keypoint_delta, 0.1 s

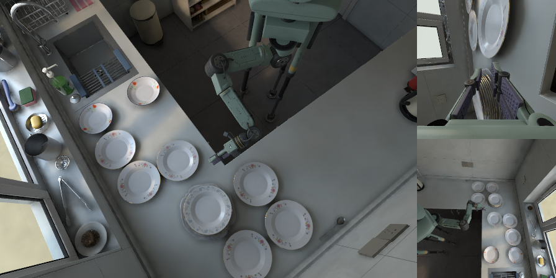R -29 1154 284, -81 40 -42, 35 91 21, 19. Base. Camera 2053, -4 95 32, 100 5 0

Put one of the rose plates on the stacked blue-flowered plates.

R489529540487477514482479509 B500500500
